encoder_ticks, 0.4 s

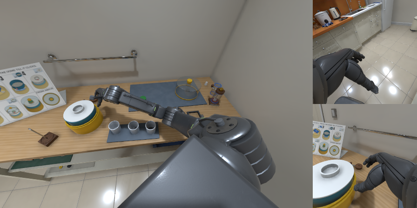R joints 39 20 -39 96 12 -61 72, 647 -58 154, 36 50 -79, 92 -33 21, 62, tips 13 2 105, 20 76 105, 5 77 105, -9 34 55, -18 33 50. L joints -40 142 10 140 -99 76 34, 340 361 152, 36 20 -91, 59 -81 5, 81, tips 13 10 103, 18 -89 104, 3 -90 105, -11 -90 102, -24 -88 86. Torso joints 742. Base. Head -40 49. Camera 114 -50 590, 50 -43 -75, -64 -77 0
2496,2272,1610,3138,2188,1355,2871,62,13,2,105,20,76,105,5,77,105,-9,34,55,-18,33,50,1591,3664,2167,3636,922,2911,2434,81,13,10,103,18,-89,104,3,-90,105,-11,-90,102,-24,-88,86,742,0,0,2048,1593,2601

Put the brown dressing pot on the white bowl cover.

2288,2354,1739,3286,2015,1401,3065,63,13,1,105,20,76,105,5,77,105,-9,33,55,-17,33,49,1591,3664,2168,3635,924,2911,2433,81,13,10,103,18,-89,104,3,-89,105,-11,-90,102,-24,-88,86,742,0,0,2048,1593,2601
